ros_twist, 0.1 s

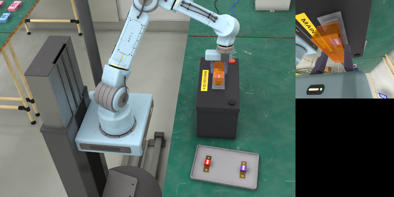R 508 154 246, 0 -16 -99, 100 1 0, 41. Base. Camera 491 -1080 1222, -19 72 -67, 98 17 -9

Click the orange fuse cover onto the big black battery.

twist: {linear: {x: -0.001, y: 0.000, z: -0.024}, angular: {x: 0.00, y: 0.00, z: 0.00}}
gripper: {position: 0.032}
cmd_vel: {linear: {x: 0.000, y: 0.000}, angular: {z: 0.00}}
